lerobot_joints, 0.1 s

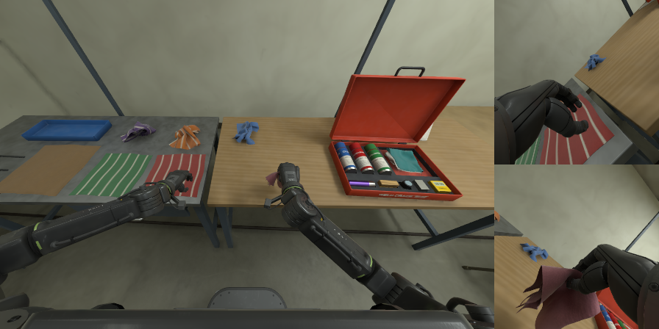R joints 9 30 -40 124 -33 -60 60, 513 -123 157, 65 -1 -76, 76 -1 65, 0, tips 13 29 105, 19 42 106, 2 41 107, -10 39 103, -24 40 92. L joints 35 67 -66 121 2 -44 73, 496 231 102, 33 -6 -94, -92 17 -34, 24, tips 12 -21 104, 18 -58 105, 3 -57 105, -10 -58 102, -23 -60 91. Torso joints 769. Base. Head 0 49. Camera 131 1 636, 66 0 -75, 0 -100 0
{"right_j1.pos": 9.0, "right_j2.pos": 30.2, "right_j3.pos": -40.0, "right_j4.pos": 124.2, "right_j5.pos": -32.6, "right_j6.pos": -59.7, "right_j7.pos": 60.0, "right_grip.pos": 0, "right_thumb_x.pos": 12.7, "right_thumb_y.pos": 29.4, "right_thumb_z.pos": 105.4, "right_index_x.pos": 18.6, "right_index_y.pos": 42.4, "right_index_z.pos": 105.6, "right_middle_x.pos": 1.9, "right_middle_y.pos": 41.0, "right_middle_z.pos": 106.5, "right_ring_x.pos": -10.3, "right_ring_y.pos": 38.8, "right_ring_z.pos": 102.7, "right_little_x.pos": -23.6, "right_little_y.pos": 40.1, "right_little_z.pos": 92.1, "left_j1.pos": 34.9, "left_j2.pos": 66.9, "left_j3.pos": -66.4, "left_j4.pos": 121.4, "left_j5.pos": 2.5, "left_j6.pos": -44.2, "left_j7.pos": 73.4, "left_grip.pos": 30, "left_thumb_x.pos": 12.3, "left_thumb_y.pos": -20.7, "left_thumb_z.pos": 104.0, "left_index_x.pos": 17.8, "left_index_y.pos": -57.8, "left_index_z.pos": 105.4, "left_middle_x.pos": 3.4, "left_middle_y.pos": -57.4, "left_middle_z.pos": 105.1, "left_ring_x.pos": -10.3, "left_ring_y.pos": -57.8, "left_ring_z.pos": 101.9, "left_little_x.pos": -23.4, "left_little_y.pos": -60.2, "left_little_z.pos": 91.3, "t1.pos": 769.0, "forward.pos": 0.0, "left.pos": 0.0, "turn_left.pos": 0.0, "pan.pos": 0.1, "tilt.pos": 48.8}

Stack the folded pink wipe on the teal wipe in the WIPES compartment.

{"right_j1.pos": 8.3, "right_j2.pos": 39.1, "right_j3.pos": -35.0, "right_j4.pos": 128.7, "right_j5.pos": -22.7, "right_j6.pos": -60.3, "right_j7.pos": 59.9, "right_grip.pos": 1, "right_thumb_x.pos": 13.6, "right_thumb_y.pos": 46.0, "right_thumb_z.pos": 99.8, "right_index_x.pos": 17.2, "right_index_y.pos": 34.3, "right_index_z.pos": 102.7, "right_middle_x.pos": 3.5, "right_middle_y.pos": 35.0, "right_middle_z.pos": 103.6, "right_ring_x.pos": -10.2, "right_ring_y.pos": 38.9, "right_ring_z.pos": 102.4, "right_little_x.pos": -23.6, "right_little_y.pos": 40.1, "right_little_z.pos": 92.1, "left_j1.pos": 34.9, "left_j2.pos": 66.9, "left_j3.pos": -66.4, "left_j4.pos": 121.4, "left_j5.pos": 2.4, "left_j6.pos": -44.2, "left_j7.pos": 73.5, "left_grip.pos": 30, "left_thumb_x.pos": 12.1, "left_thumb_y.pos": -20.5, "left_thumb_z.pos": 104.0, "left_index_x.pos": 17.8, "left_index_y.pos": -57.3, "left_index_z.pos": 104.6, "left_middle_x.pos": 3.7, "left_middle_y.pos": -57.8, "left_middle_z.pos": 105.1, "left_ring_x.pos": -10.3, "left_ring_y.pos": -58.3, "left_ring_z.pos": 101.9, "left_little_x.pos": -23.3, "left_little_y.pos": -60.0, "left_little_z.pos": 91.3, "t1.pos": 769.4, "forward.pos": 0.1, "left.pos": -0.2, "turn_left.pos": 0.0, "pan.pos": 0.2, "tilt.pos": 48.7}
